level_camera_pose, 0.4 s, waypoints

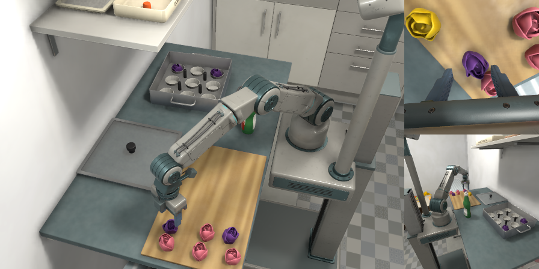R -103 1063 713, -1 100 0, 70 1 -72, 60. Base. Camera 2118, 0 70 71, 100 0 0
R474766428499600500570501428060 B500500500

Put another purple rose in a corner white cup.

R474772427499600500570501428056
